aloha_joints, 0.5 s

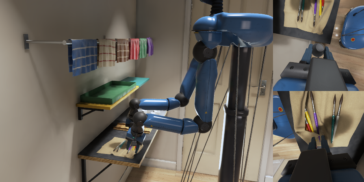R joints -28 16 79 -2 -91 -67, 492 0 825, 7 0 -100, 99 9 7, 20. L joints 16 -8 109 22 -91 -107, 429 227 856, 25 -32 -91, -96 2 -27, 41. Torso joints 738. Base. Camera 106 1441 1468, 24 -95 -22, -97 -25 2
[0.272, -0.144, 1.901, 0.384, -1.584, -1.870, 0.43, -0.495, 0.271, 1.372, -0.030, -1.584, -1.166, 0.21, 0.738, 0.000, 0.000, 0.000]

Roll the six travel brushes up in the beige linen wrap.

[0.274, -0.143, 1.900, 0.385, -1.584, -1.871, 0.43, -0.526, 0.317, 1.302, -0.026, -1.579, -1.071, 0.18, 0.738, 0.000, 0.000, 0.000]
